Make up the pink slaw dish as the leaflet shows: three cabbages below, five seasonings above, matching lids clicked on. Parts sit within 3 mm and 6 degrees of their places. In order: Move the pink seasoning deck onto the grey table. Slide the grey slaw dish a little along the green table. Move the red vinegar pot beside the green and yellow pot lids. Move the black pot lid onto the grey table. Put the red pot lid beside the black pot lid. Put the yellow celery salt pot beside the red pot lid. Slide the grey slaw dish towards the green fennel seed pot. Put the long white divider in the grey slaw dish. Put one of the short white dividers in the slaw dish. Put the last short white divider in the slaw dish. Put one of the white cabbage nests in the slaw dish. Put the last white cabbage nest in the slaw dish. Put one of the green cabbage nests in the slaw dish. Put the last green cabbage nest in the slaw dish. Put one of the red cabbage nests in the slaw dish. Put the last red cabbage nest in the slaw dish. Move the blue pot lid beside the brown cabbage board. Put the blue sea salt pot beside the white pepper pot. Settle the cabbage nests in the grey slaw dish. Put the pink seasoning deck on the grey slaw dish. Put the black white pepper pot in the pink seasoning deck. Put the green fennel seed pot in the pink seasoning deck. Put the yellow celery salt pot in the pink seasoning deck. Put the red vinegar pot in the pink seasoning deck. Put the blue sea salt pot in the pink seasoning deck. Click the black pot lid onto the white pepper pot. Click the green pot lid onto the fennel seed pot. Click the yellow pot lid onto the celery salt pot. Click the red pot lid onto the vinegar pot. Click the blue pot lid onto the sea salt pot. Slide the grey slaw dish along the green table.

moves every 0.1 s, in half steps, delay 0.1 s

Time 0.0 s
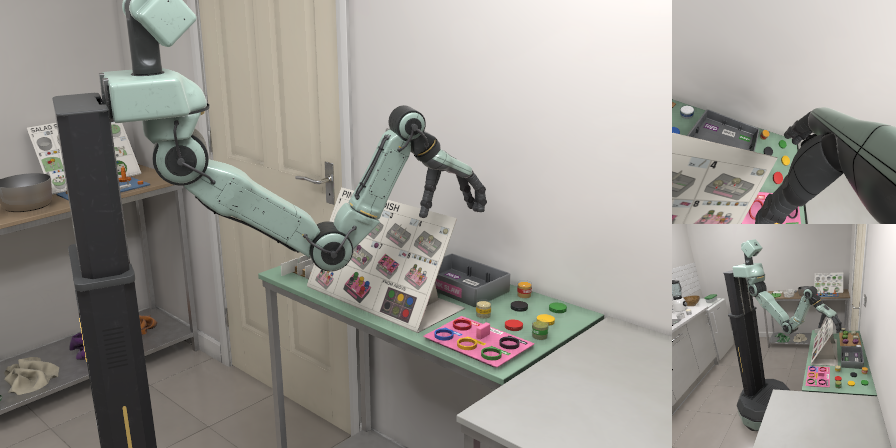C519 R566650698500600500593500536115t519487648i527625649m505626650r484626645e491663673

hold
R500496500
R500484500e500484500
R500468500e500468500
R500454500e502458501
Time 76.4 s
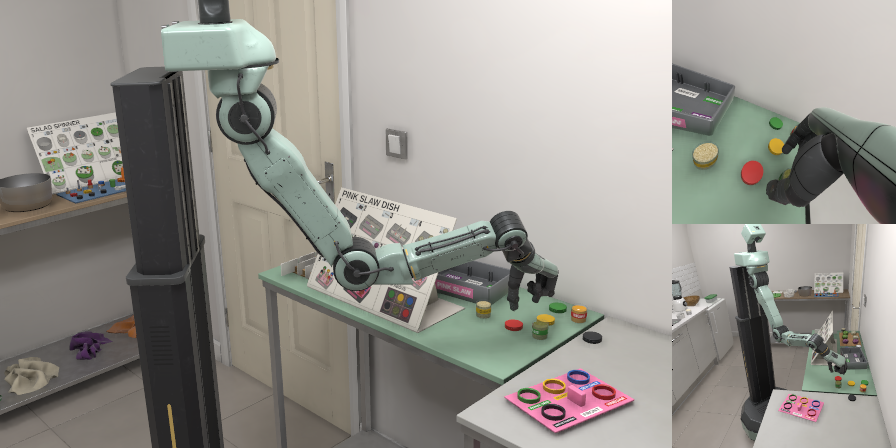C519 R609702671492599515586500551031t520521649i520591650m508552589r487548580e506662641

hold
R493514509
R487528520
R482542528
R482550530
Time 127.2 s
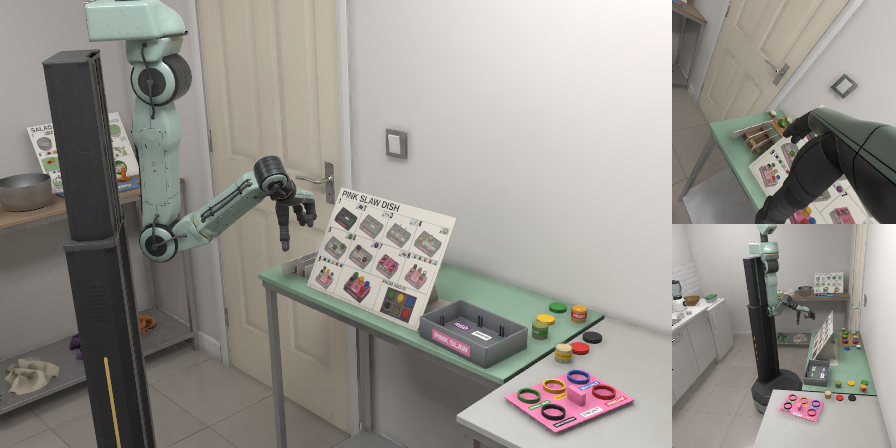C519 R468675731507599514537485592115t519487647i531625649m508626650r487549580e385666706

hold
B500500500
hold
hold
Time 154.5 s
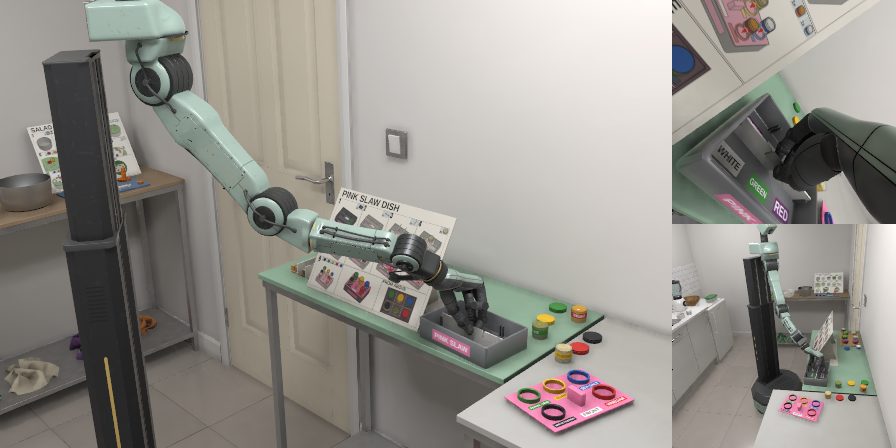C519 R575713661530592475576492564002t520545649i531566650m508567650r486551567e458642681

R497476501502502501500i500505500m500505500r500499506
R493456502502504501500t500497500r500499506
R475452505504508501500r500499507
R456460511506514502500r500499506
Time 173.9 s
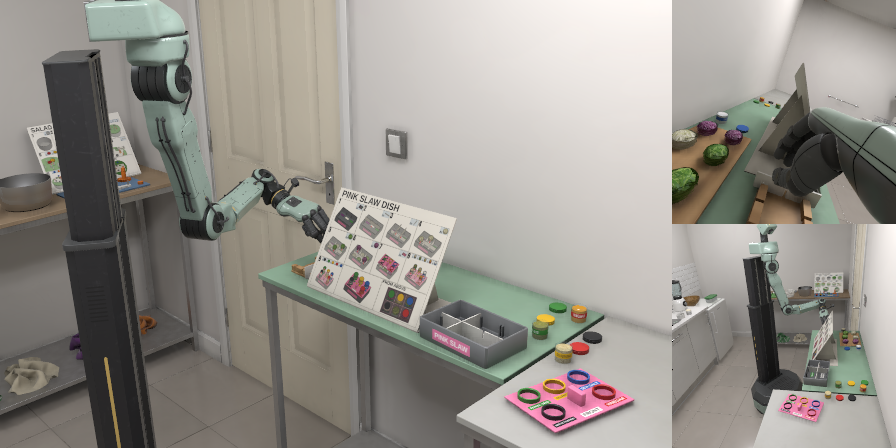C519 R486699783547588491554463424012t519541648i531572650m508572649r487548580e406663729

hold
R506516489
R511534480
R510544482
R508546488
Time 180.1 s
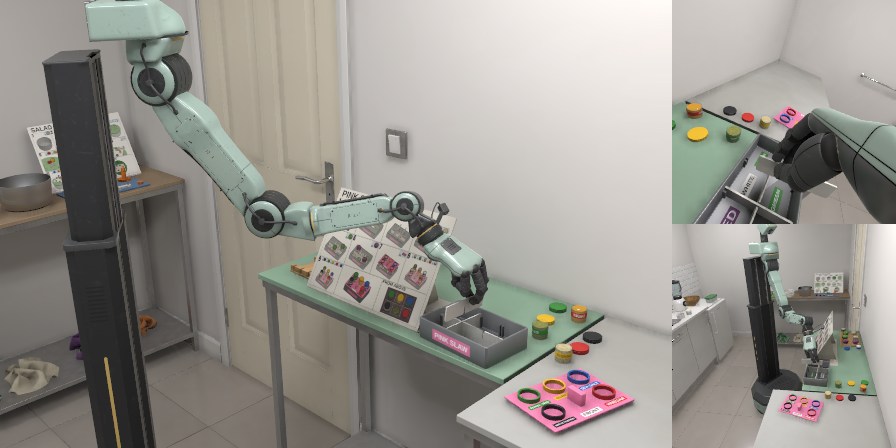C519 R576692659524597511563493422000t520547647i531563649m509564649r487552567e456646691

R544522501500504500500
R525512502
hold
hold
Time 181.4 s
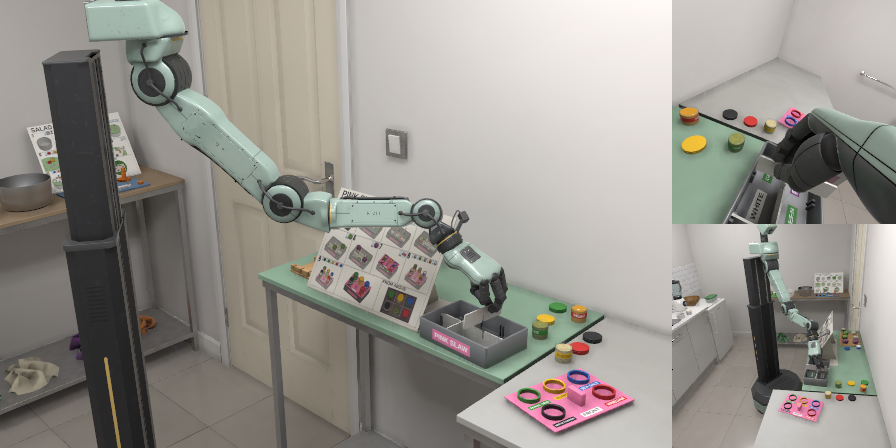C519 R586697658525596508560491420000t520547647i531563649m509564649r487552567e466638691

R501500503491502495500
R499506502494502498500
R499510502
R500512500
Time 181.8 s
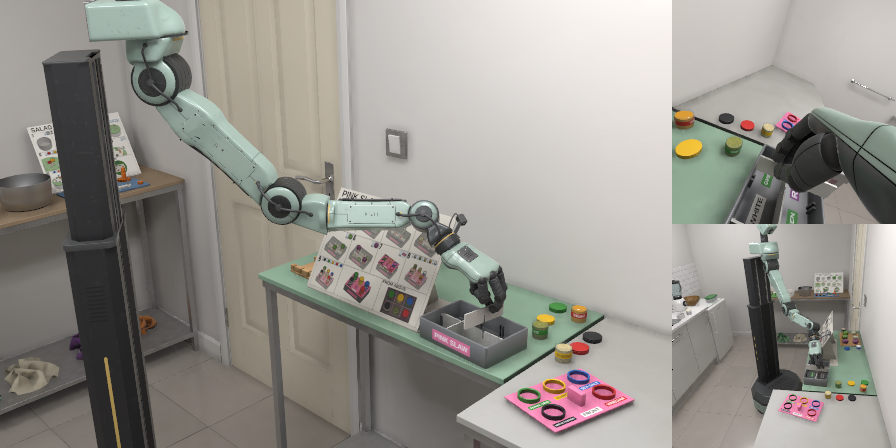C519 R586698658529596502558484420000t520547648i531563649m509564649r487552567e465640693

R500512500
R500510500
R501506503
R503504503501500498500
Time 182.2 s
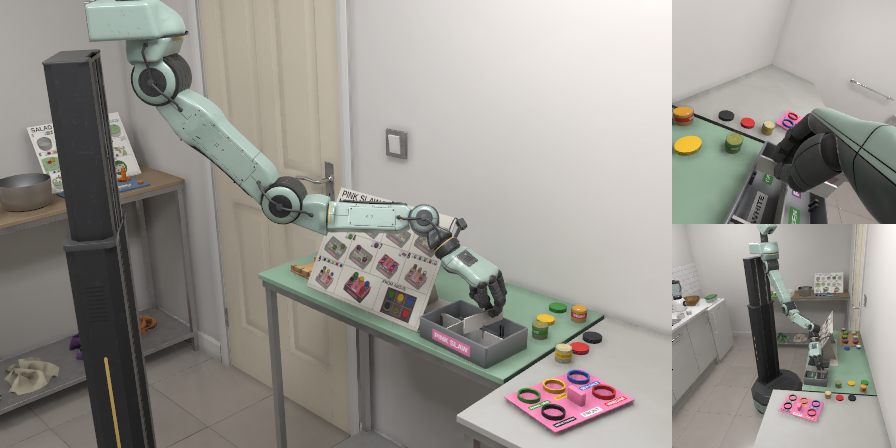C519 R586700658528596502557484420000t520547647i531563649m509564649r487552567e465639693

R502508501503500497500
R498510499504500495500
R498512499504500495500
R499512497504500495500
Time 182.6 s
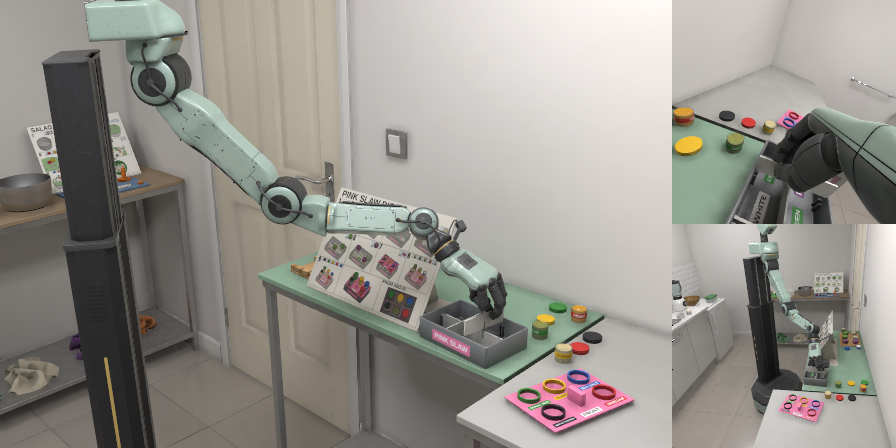C519 R586702658531595503557484419000t519547647i531563649m509564649r487552567e464640692

R499510497504500495500
R498510499
R500512500
R500512500
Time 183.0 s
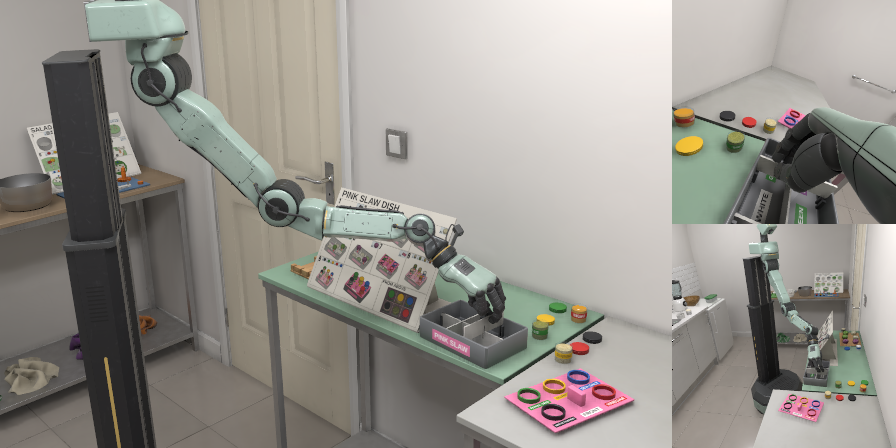C519 R586704658534594505557484419000t520547647i531563649m509564649r487552567e463641692

R500510500
R499510502
R500510500
R500510500
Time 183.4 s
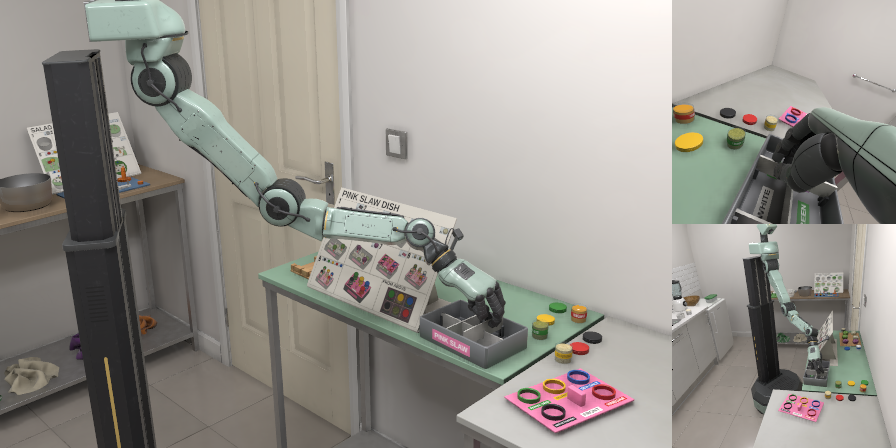C519 R586707658534594505557484419000t520547647i531563649m509564649r487552567e464640692

R500512500
R500512500
R500510500
R500510500
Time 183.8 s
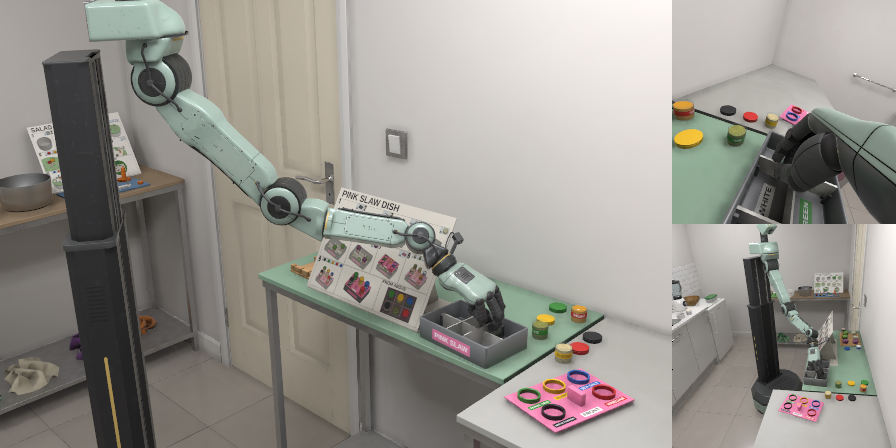C519 R586709658534594505557484419000t520547647i531563649m509564649r487552567e465639692

R500510500
R499510502
R500508500
hold
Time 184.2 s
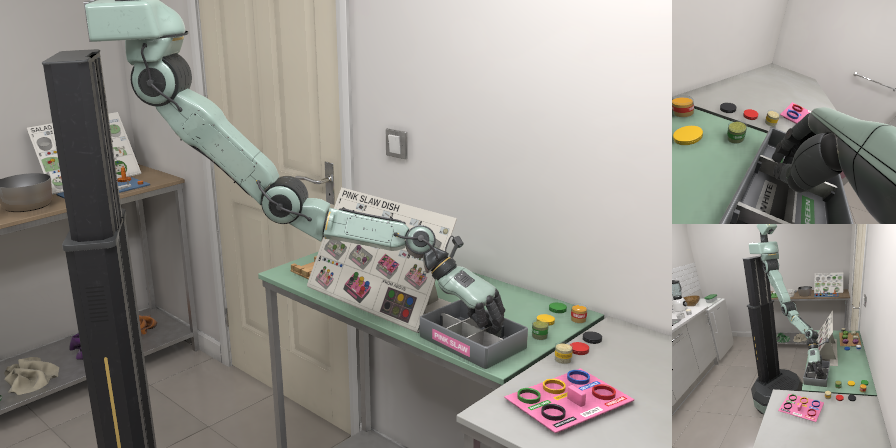C519 R586712658534594505557484419000t520547648i531563649m509564649r487552567e465639691

R500500500
hold
Rt503521492i497491497
Rt501510497i499496499m499495498
R500502500t500499500i501500500m500499500
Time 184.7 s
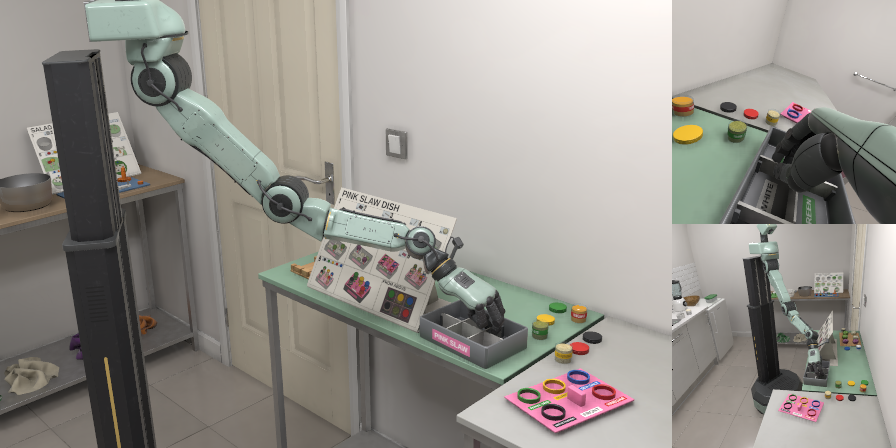C519 R586712658534594505557484419000t520547648i531564649m509564649r487552567e466638691

Ri501500500m500501500
Ri500501500
Rt500500499m500501499
Rt500499500i500502500m500502500
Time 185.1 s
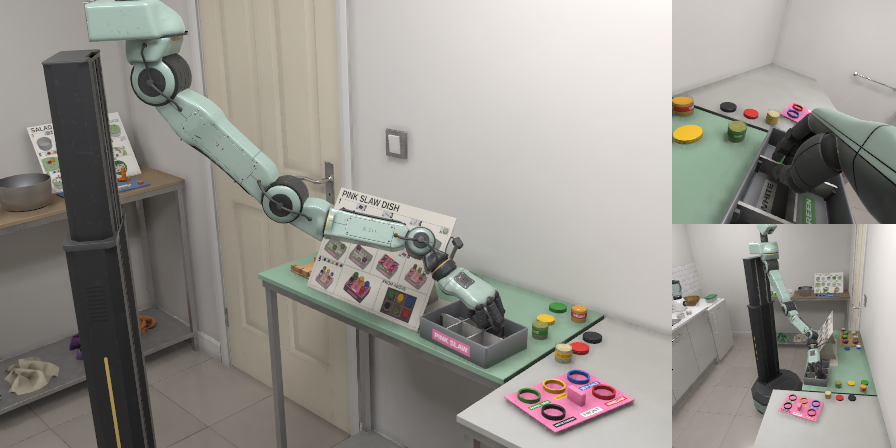C519 R586712658534594505557484419001t520545648i532565650m509565649r487552567e466638691

Rt500496500i500505499m500505500
Rt500496500
R500488500t500497500i500504500m500504500r500499503
R500474500i500503501r500499506
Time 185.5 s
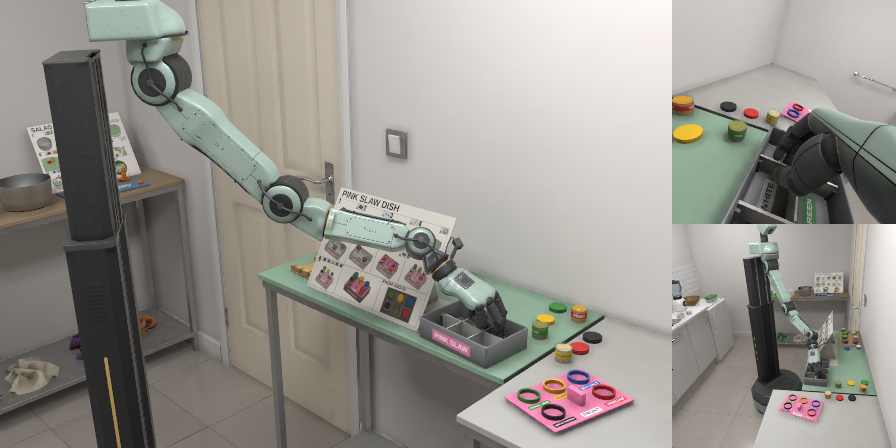C519 R586711658534594505557484419010t519541648i532570649m509570649r487552568e465639691

R500456500t500500501i499502501m500502501r500499506
R500442500r500499507
R500444500t500500501m499501500r500499506
R499458502r500498505
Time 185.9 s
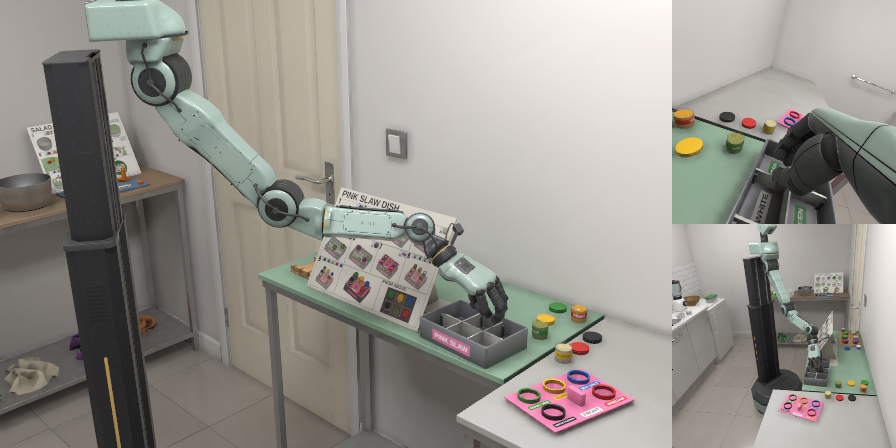C519 R586701658534594505556484419012t519541649i531572650m509572650r487550575e463641692

R500478500t500499500
R502492501
Rr500500501
hold
hold
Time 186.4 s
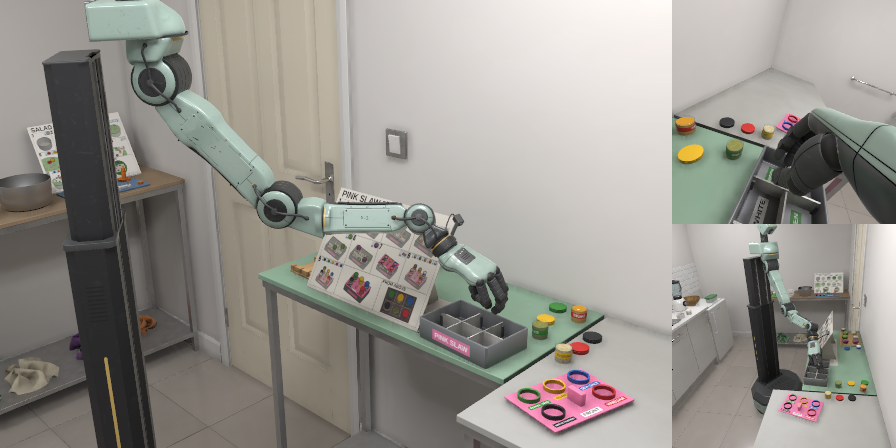C519 R586697658534594505557484419013t519540649i531572650m508572649r487549580e462642692

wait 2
Ri500501500
Rt500494501i500510502m500496497
Rt499477503i498527504m499483481
Rt500463502i493541501m499478458
Rt501459499i494539497m499486455
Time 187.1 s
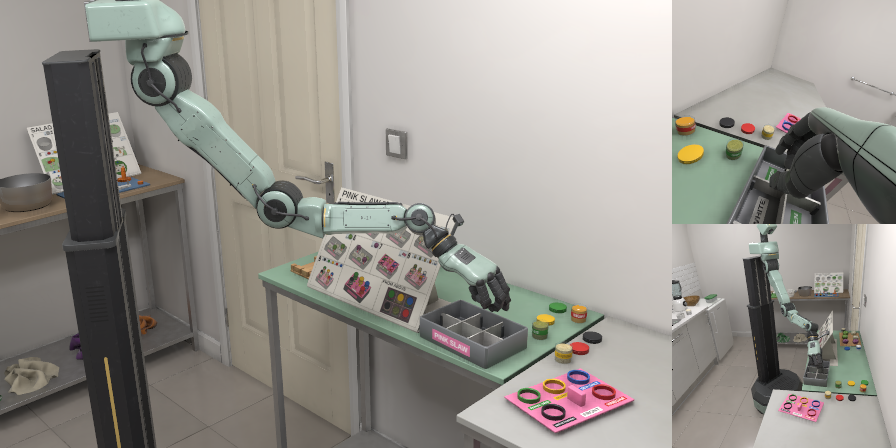C519 R586697658534594505557484419030t519526651i530591654m508560637r487549580e462642692

Rt501468496i496526495m500499464
Ri494512496m502500484
Rm501500494
Rm501500496
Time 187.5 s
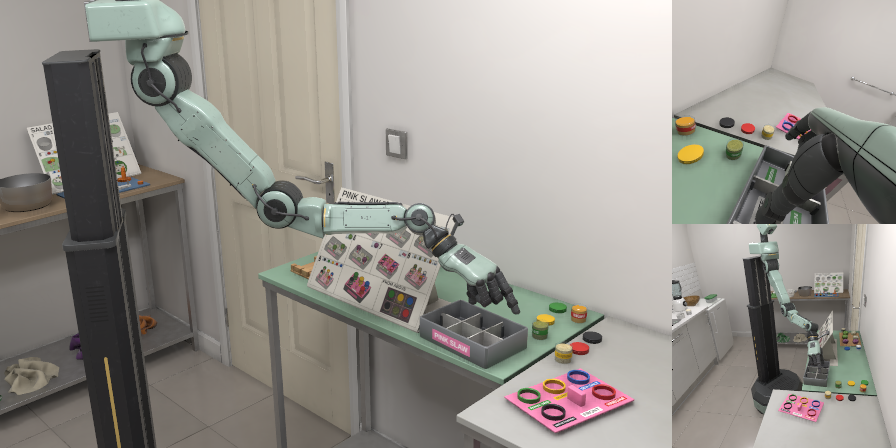C519 R586697658534594505557484419081t520488648i522624649m507551593r487549580e462642692

hold
hold
hold
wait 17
R507480511501496503500t500502501i500492502
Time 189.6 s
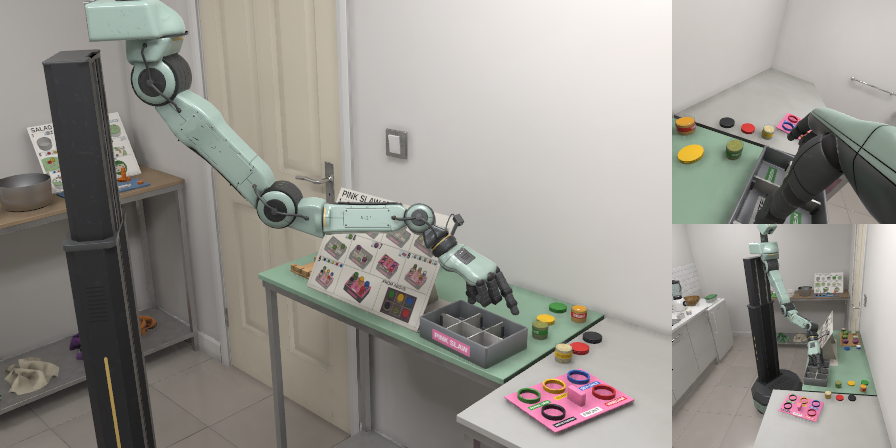C519 R586697658534594505557484419083t520487648i519625648m508552590r487549580e462642692

R517460524503494503500t500505501i500489502
R525442541504490506500t500508501i500487501
R528434557504488508500t500511501i500489500
R527428567502488507500t500510501i500489500
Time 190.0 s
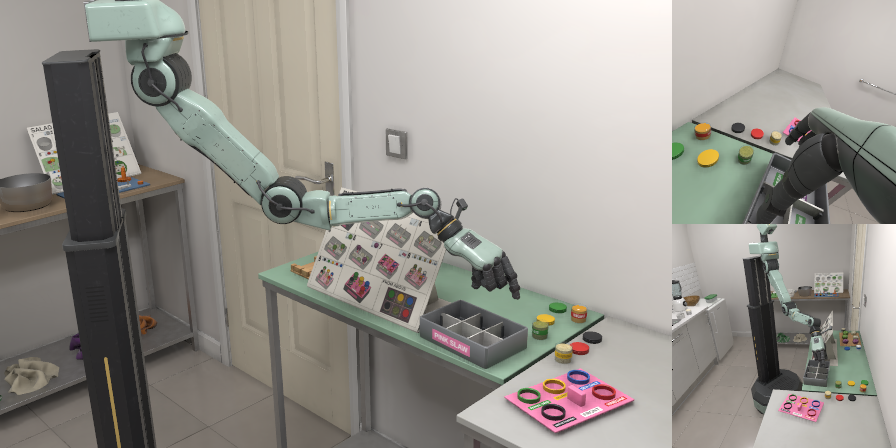C519 R590687665530595509562488422070t520493649i519611650m508552590r487549580e465639693

R520434576502486507500t500507499i500490500
R512438581502486507500t500505498i500489500
R504442585501486504500t500507499i500495500
R495450587499486504500t500509500i500495500
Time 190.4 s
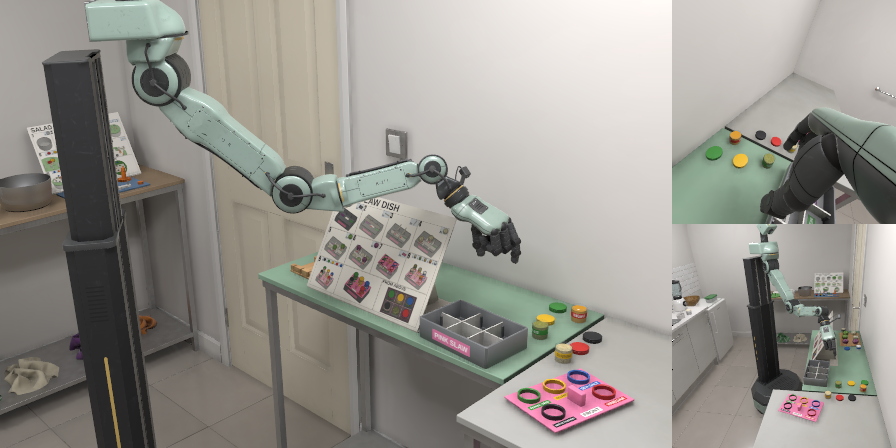C519 R594673683525596513570492429052t520504649i519598650m508552590r487549580e470634698

R488456589498486506500t500510500i500496500
R477462591498484506500t500511500
R466470592499484504500t500506500i501493500m500500499r500500499
R457480589499484504500t500499500i500499500m500501500r500499500
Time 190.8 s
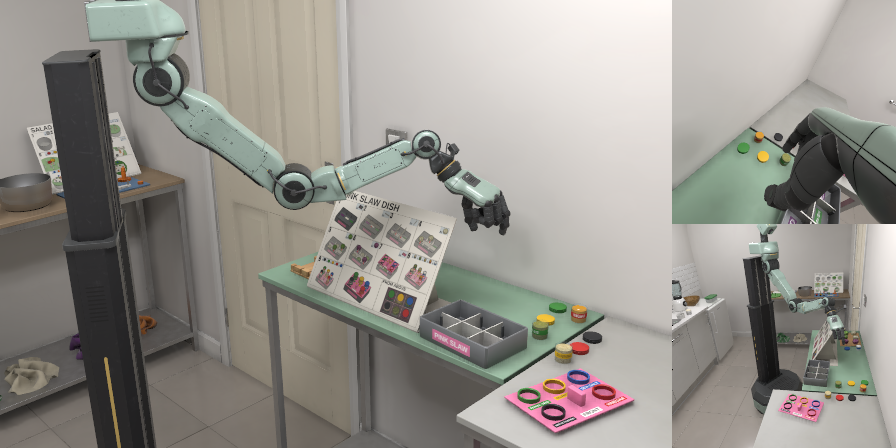C519 R590663703520597514578493437038t520516649i520594650m508552590r487549580e470635706

R451484587499486504500t500501500i500501500r500499500
R447490586496486505500t500502500m500500501r500500501
R447494588496488505500
R445498587496488505500
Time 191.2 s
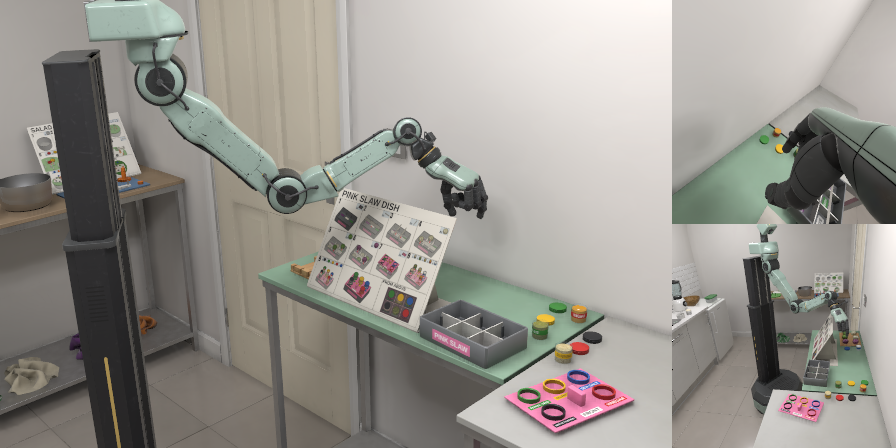C519 R579660723516598513584493446037t520517649i520593650m508553590r487548580e464640714

R445500585497490503500
R445504585496490505500
R445504587494490504500
R447506588494492504500
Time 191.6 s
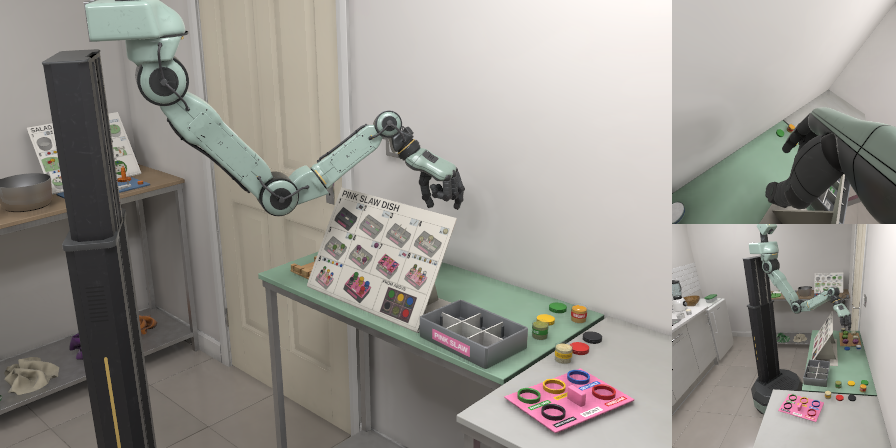C519 R567660742513599511588494453036t520518649i520593650m508552590r487548580e458644722

R449506589494494504500
R450506589496492505500
R450508589496492507500
R452510590494494506500
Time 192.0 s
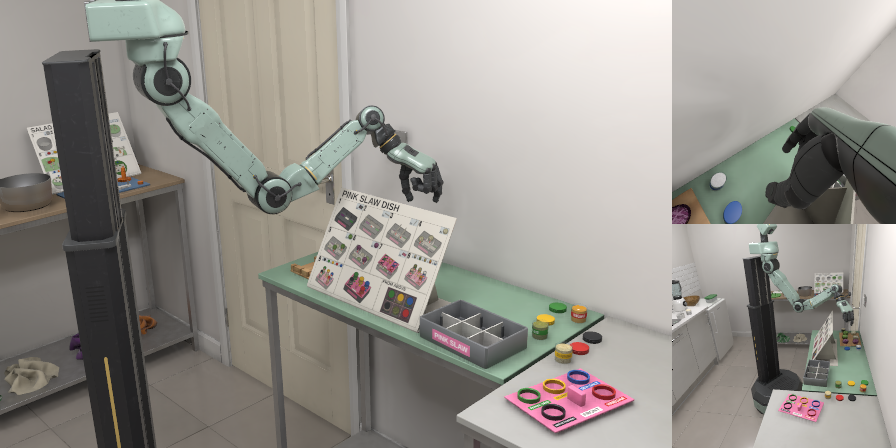C519 R555661762510599508591495459036t520518649i520593650m508552590r487548580e452646731

R454510592494494504500
R454508592494492504500
R454508592494492504500
R456508591494494504500
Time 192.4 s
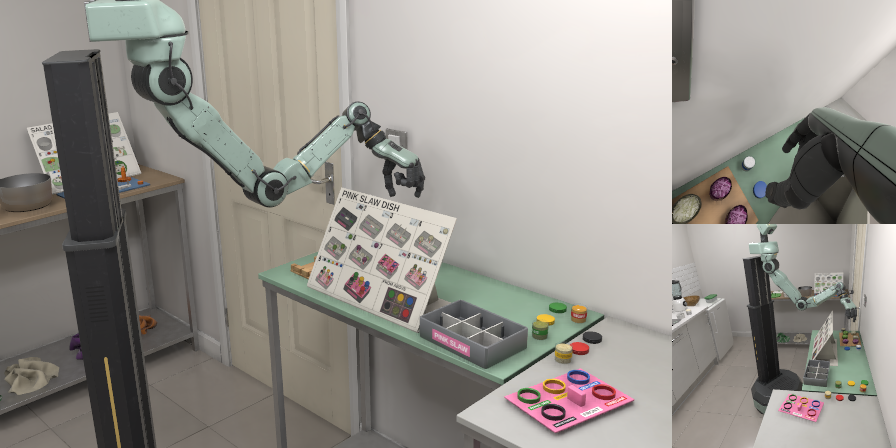C519 R545664783506600503593496464036t520518649i520593650m508552590r487548580e449644741

R460510586494494504500
R470508568497496503500
R479504546499496504500
R491500522499498502500
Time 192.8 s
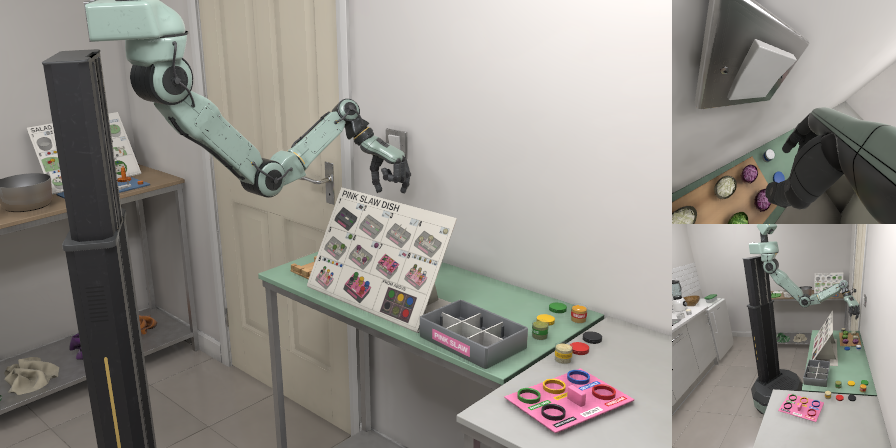C519 R536666801503600499595497467036t520518649i520593650m508552590r487548580e446640752

R499500504
hold
hold
hold
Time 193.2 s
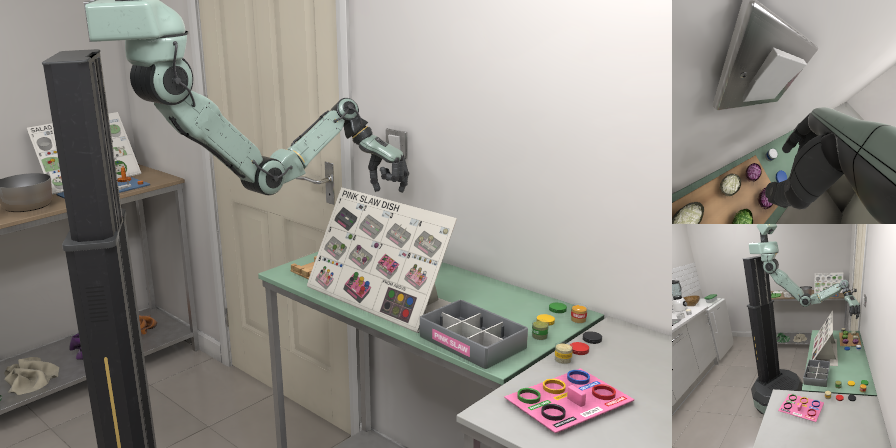C519 R536666801502600499594497467036t520518649i520593650m508552590r487548580e446639752

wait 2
R500504500
R498514499e498514499
R498526499e500530500
R500538500e500540500
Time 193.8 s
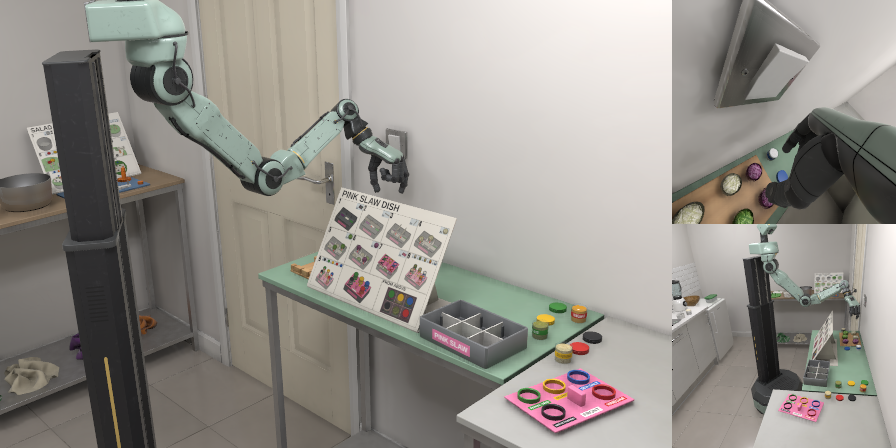C519 R536667802502600499595497467036t520518649i520593650m508552590r487548580e446640752

R502548501e499542497
R500548500e499542497
R500544500e499542497
R500540500e500540500
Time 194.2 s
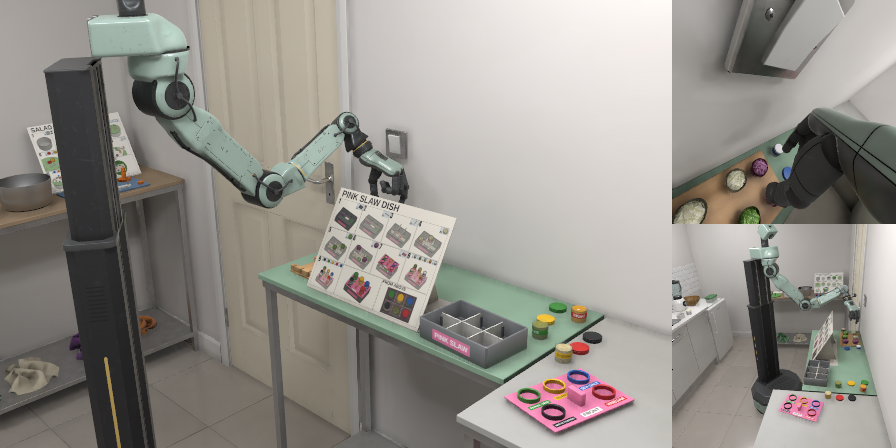C519 R536677802502600499595498467036t520518649i520593650m508552590r487548580e446650752

R500538500e500540500
R500538500e500540500
R500540500e500540500
R500540500e500540500
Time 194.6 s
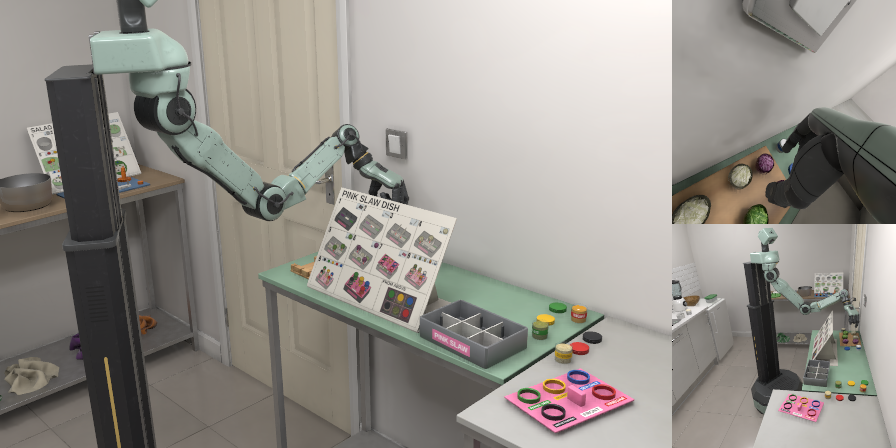C519 R536686802502600499595497467036t520518649i520593650m508552590r487548580e446659752

R500538500e500540500
R500538500e500540500
R500534500e502540501
R500522500e502532501
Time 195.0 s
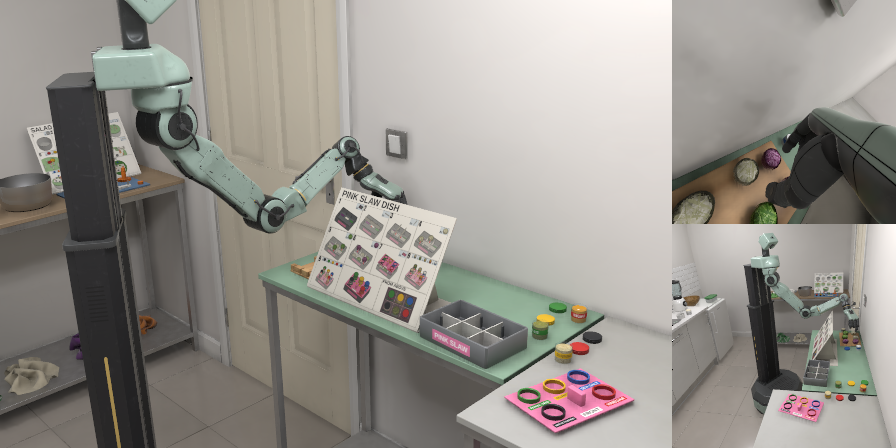C519 R536695802502600499595497467036t520518649i520593650m508552590r487548580e446668752

hold
hold
hold
hold
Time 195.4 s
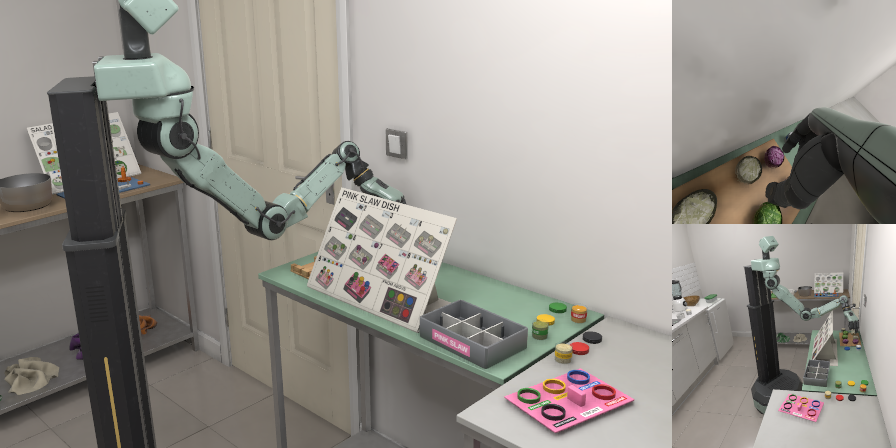C519 R536698802503600499595497467036t520518649i520593650m508552590r487548580e446672752

hold
R503514509t500501500i500499500r500500499
R506526521
R510538528
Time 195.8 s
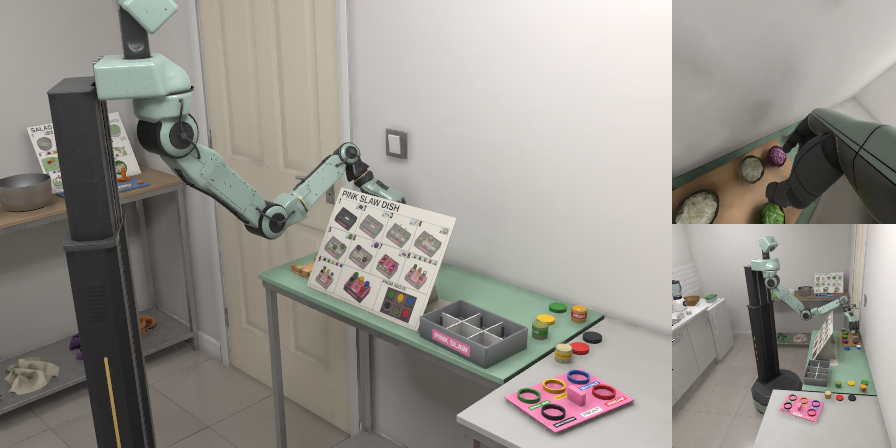C519 R537700803502600499595497467035t520519649i520593650m508552590r487548580e446671752

R510546533
R507546525
R502540513
R501534504
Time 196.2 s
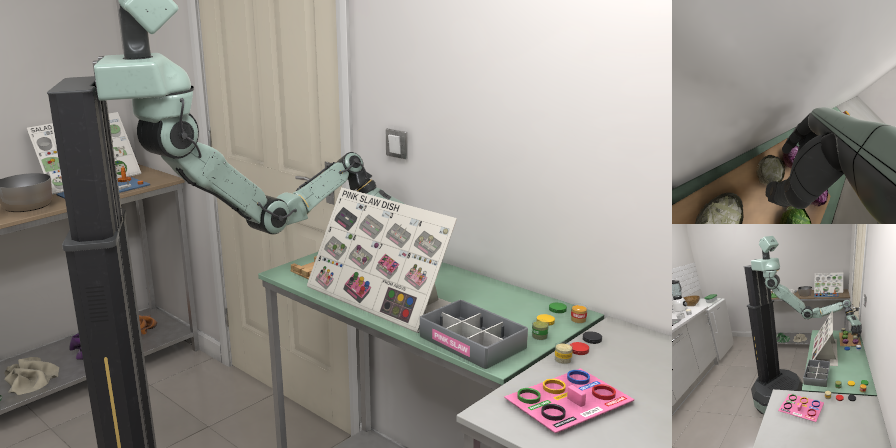C519 R538710809502600499595498467035t520519649i520593650m508552590r487548579e447669755

R502528501
R500516500
R500504500
hold
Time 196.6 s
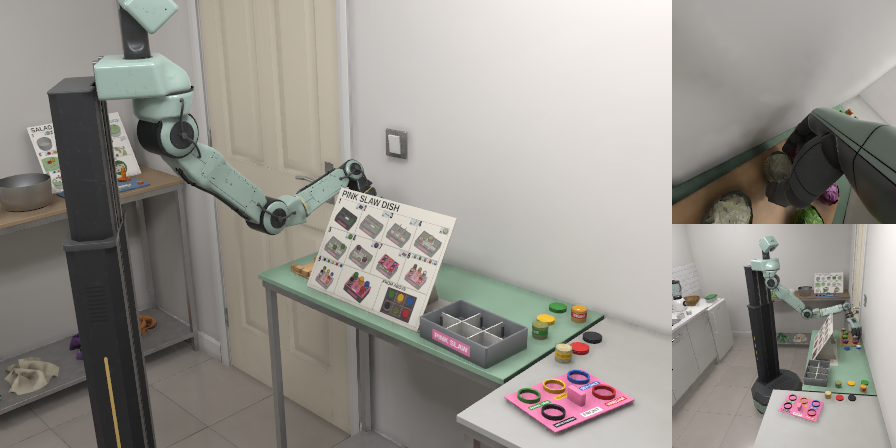C519 R539715809502600499595497467035t520519649i520593650m508552590r487548579e447669755

hold
Rt500503500i500496500
Rt500505500i500495500
Ri500495500
Rt500504500i500496500
Rt500501500i500498500m500500499
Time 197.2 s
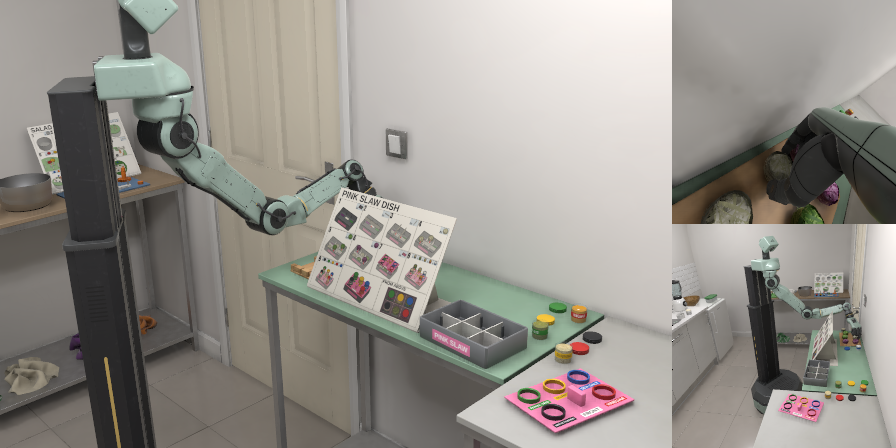C519 R538715809502600499595497467029t520523649i520589650m508552590r487548579e447669755

Rt500504499i500495499m500500497r500500497
R499488496m500499496r500500496
R495466490t500506499i500494499m500500496
R492438480m500500496r500500497
R490416467m500500496r500500497
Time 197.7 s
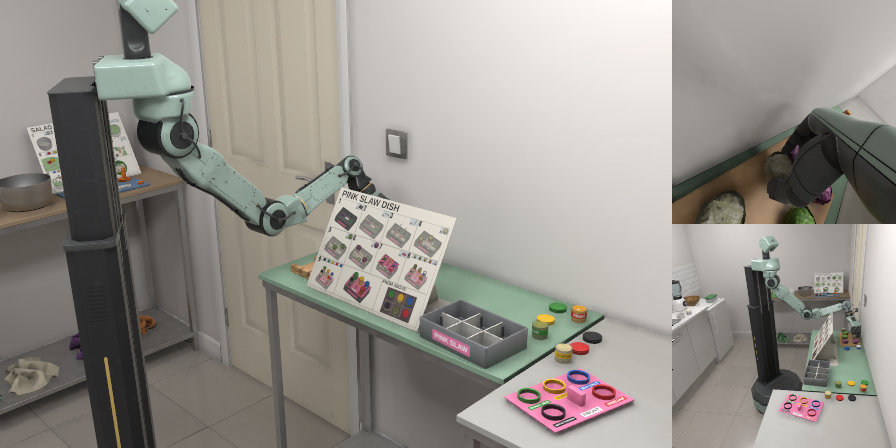C519 R538709808503600499595497467028t520523648i519587650m508552585r487548576e446670755

R492406453498500499500m500500496r500501497
R495406444498500499500
R501414437498500499500
R508420429498498499500m500501499r500501499
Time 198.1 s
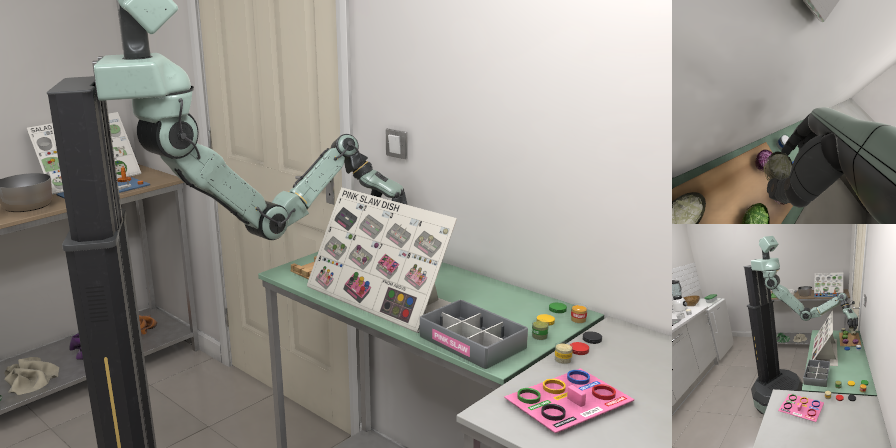C519 R536689797504600499595496468027t520523648i519587650m508552581r487549572e447672752

R516424423498496499500
R526428420498496499500
R531436417498496499500
R536442415498496499500
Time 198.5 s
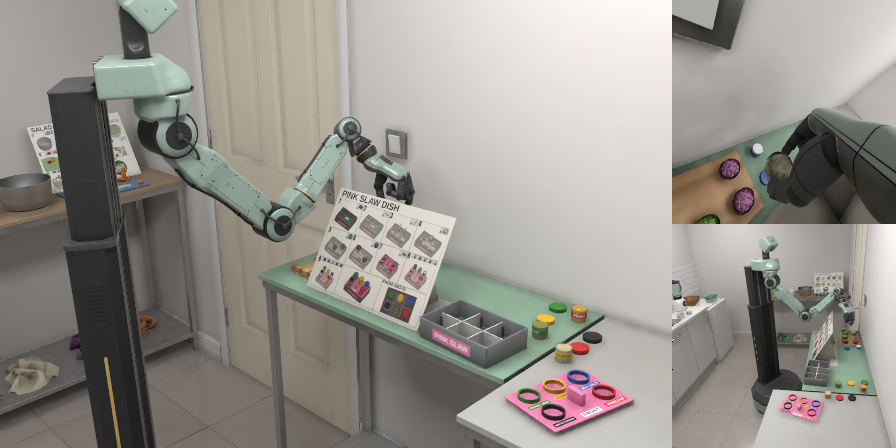C519 R540672780505600499595495470028t520523648i519587650m508553580r487550572e452671746

R540446414499496497500
R543450413499494497500
R545454412498494499500
R546454410500494500500
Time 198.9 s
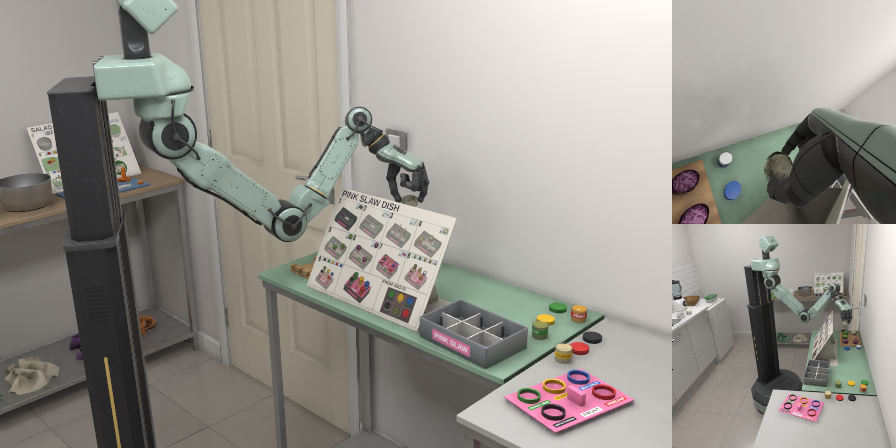C519 R549661760507600498596493475028t520523648i519587650m508553580r487550572e460668739

R545458412501494498500
R543460411499494497500
R540460408499494497500
R539460405501496498500
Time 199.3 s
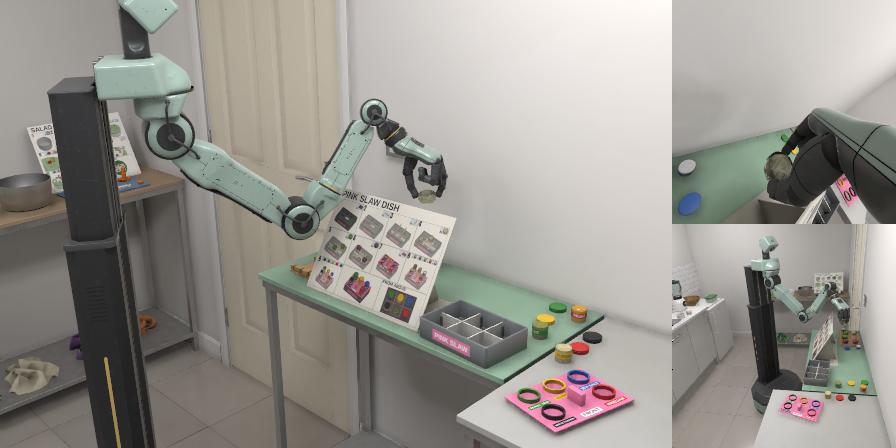C519 R559652740507600498598492479028t520523648i519587650m508553580r487550572e470663728

R535464404500496500500
R529464402500496500500
R524468399501496498500
R518474397501496498500
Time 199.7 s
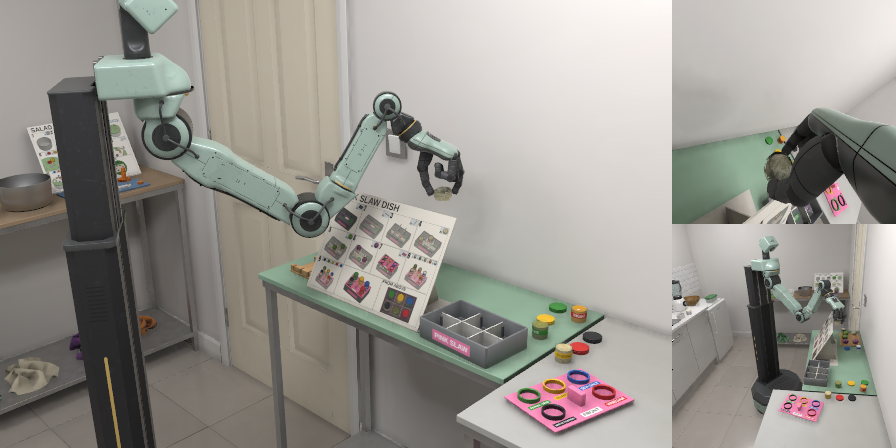C519 R566643718507600499598492483028t520523648i519587650m508553580r487550572e478657715

R513484395500496500500
R504500394500496500500
R498526401
R491552411499498502500
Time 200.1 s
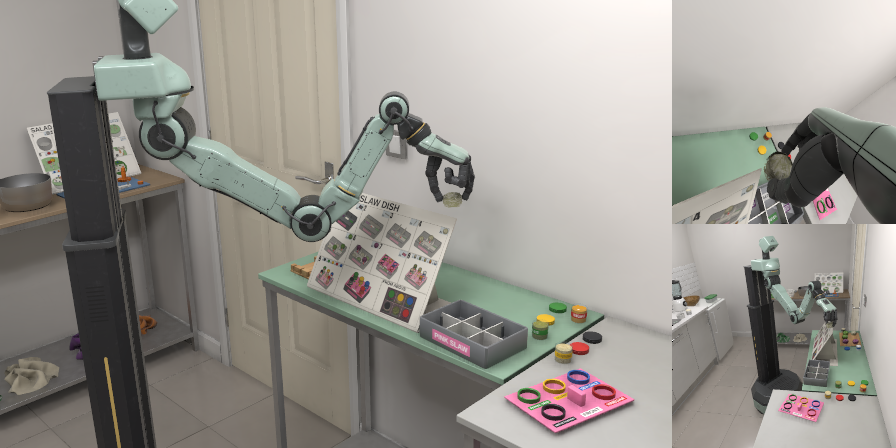C519 R568642695508600499599492486028t520523648i519587650m508553580r487550572e481654700

R486572426
R483586442499498502500
R482596457
R484600465501500503500
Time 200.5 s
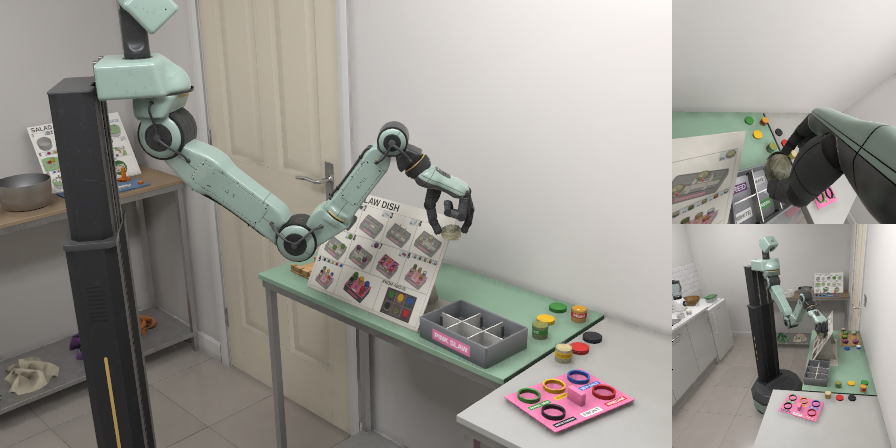C519 R564659679506600499599494488028t520523648i519587650m508553580r487550572e473663690

R484602470t499505500
R485602474499500502500
R485604474
R485602476499500502500
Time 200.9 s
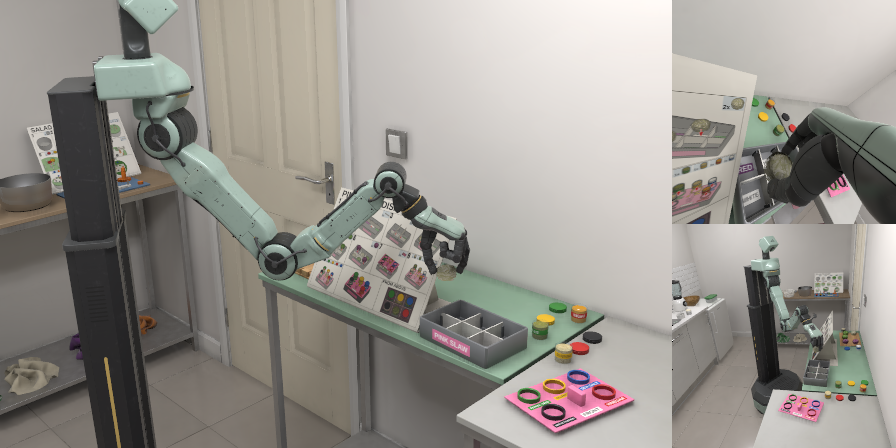C519 R561682673504600500599496488028t519523649i519587650m508553580r487550572e461674688

R487590481
R490566486
R494538494500498500500
R499514497
